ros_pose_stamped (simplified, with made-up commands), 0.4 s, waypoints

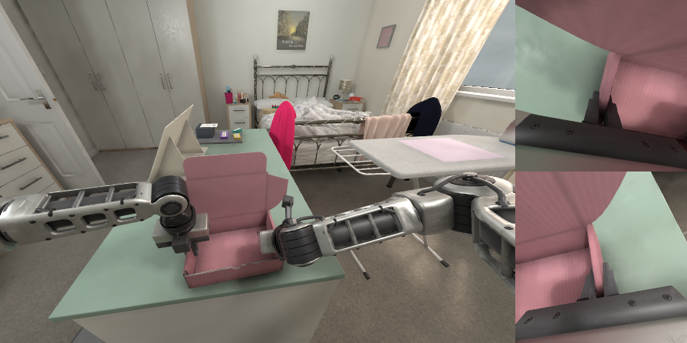R 444 -103 32, 66 5 -75, 5 -100 -1, 9. L 423 122 39, 11 3 -99, 6 -100 -2, 9. Base. Head -8 32. Camera 127 -13 458, 84 -12 -53, -14 -99 0
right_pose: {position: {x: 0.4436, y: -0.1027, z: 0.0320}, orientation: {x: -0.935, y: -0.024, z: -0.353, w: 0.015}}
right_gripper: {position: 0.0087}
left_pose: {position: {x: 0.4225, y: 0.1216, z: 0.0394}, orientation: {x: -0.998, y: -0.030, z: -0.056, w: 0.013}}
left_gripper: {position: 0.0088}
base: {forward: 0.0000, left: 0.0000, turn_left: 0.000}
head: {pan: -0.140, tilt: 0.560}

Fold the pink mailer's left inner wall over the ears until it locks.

right_pose: {position: {x: 0.4444, y: -0.1049, z: 0.0245}, orientation: {x: -0.933, y: -0.024, z: -0.360, w: 0.006}}
right_gripper: {position: 0.0000}
left_pose: {position: {x: 0.4298, y: 0.1245, z: 0.0385}, orientation: {x: -0.980, y: -0.032, z: -0.195, w: 0.019}}
left_gripper: {position: 0.0000}
base: {forward: 0.0001, left: 0.0000, turn_left: 0.000}
